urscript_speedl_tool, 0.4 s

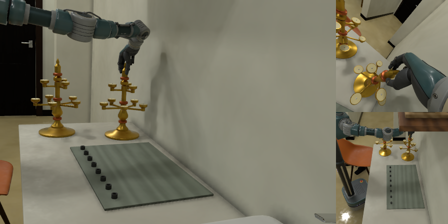R -194 176 1717, -1 100 1, -51 -1 86, 29, tips 15 25 124, 24 69 125, 7 69 125, -10 40 66, -21 39 59. Base. Camera 495, 1 20 98, 100 -7 0

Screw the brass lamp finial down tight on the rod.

speedl(in_tool([-0.001, 0.000, 0.001, 0.01, 0.00, 0.26]), a=5)
rq_move(189)
set_thumb([0.000, -0.006, 0.000])
set_index([0.000, -0.015, 0.000])
set_middle([0.000, -0.007, 0.000])
set_ring([0.000, 0.000, 0.000])
set_little([0.000, 0.000, 0.000])
set_base([0.000, 0.000, 0.000])
